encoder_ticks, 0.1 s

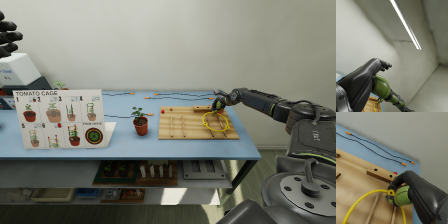R joints 62 74 -79 60 93 -35 24, 517 -616 883, 11 24 -97, 83 -56 -4, 14, tips 17 30 126, 22 59 125, 5 60 126, -10 40 66, -22 39 60. L joints 52 17 2 116 92 -66 66, 400 74 1380, -33 -94 7, -90 29 -34, 96, tips 15 12 123, 21 -106 124, 4 -106 125, -13 -107 122, -28 -104 102. Torso joints 448. Base. Head -30 40. Camera 97 -45 1427, 66 -38 -64, -50 -87 0
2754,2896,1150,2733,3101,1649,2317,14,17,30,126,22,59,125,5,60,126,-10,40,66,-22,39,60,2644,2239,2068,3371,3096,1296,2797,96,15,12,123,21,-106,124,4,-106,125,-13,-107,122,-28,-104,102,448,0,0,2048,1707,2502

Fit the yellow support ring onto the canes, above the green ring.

2758,2898,1149,2741,3092,1646,2328,0,15,49,120,21,53,123,5,48,119,-10,40,66,-21,39,59,2644,2239,2068,3371,3096,1296,2797,96,15,12,123,21,-106,124,4,-106,125,-13,-107,122,-28,-104,102,448,0,0,2048,1707,2502
